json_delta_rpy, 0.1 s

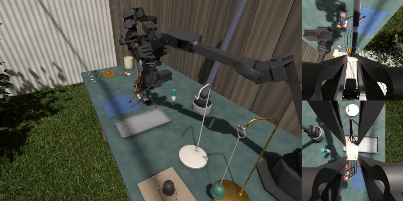R 280 -178 295, -2 39 -92, 100 6 0, 22. L 277 -138 296, 5 -77 -63, 100 6 1, 22. Camera 619 479 526, -44 -73 -53, -85 52 -1

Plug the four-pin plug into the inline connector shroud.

{"right": {"position": {"x": 0.5, "y": 0.1, "z": 0.2}, "rotation": {"roll": 0.2, "pitch": 0.0, "yaw": -0.2}, "grip": 0.19}, "left": {"position": {"x": 0.6, "y": 0.2, "z": 0.3}, "grip": 0.27}}
